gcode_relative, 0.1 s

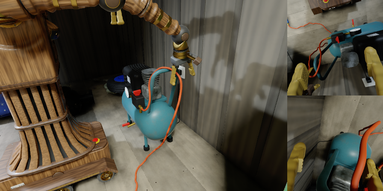R 658 -250 524, 21 19 -96, -98 0 -22, 100. L 427 -59 789, 0 0 -100, 0 100 0, 100. Camera 200 -886 798, 33 84 -42, 91 -40 -8

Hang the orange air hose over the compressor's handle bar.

T1 G91 G1 X-6.3 Y-2.1 Z18.7
